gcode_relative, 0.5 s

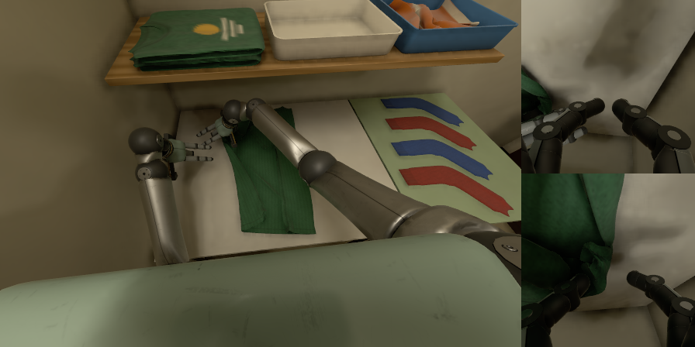R 718 102 797, 40 32 -86, -41 90 15, 37, tips 0 -28 144, 23 103 129, 0 27 146, -23 103 129. L 567 239 851, 46 -4 -89, 1 100 -4, 7, tips 0 13 145, 23 -101 130, 0 -11 146, -23 -99 132. Base. Head -6 59. Camera 123 -6 1412, 51 -6 -86, -11 -99 0

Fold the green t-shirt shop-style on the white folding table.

T1 G91 G1 X-9.7 Y-9.1 Z35.4 A0.4 B-4.2 C-1.3 S37.4
T2 G91 G1 X0.0 Y0.0 Z0.0 A0.0 B0.0 C0.0 S6.9
